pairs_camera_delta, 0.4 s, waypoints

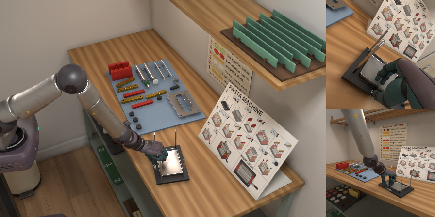R -26 221 1678, 16 75 64, 97 -24 5, 19, tips 15 30 124, 24 63 125, 6 63 125, -10 41 63, -22 40 57. Base. Camera 1290, -1 -76 -65

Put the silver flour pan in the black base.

position x=+0 y=-32 z=-28 grip=-1 thumb thumb_x=+0 thumb_y=+1 thumb_z=+0 index index_x=+0 index_y=+0 index_z=+0 middle middle_x=+0 middle_y=+0 middle_z=+0 ring ring_x=+0 ring_y=-1 ring_z=+2 little little_x=+1 little_y=-1 little_z=+2
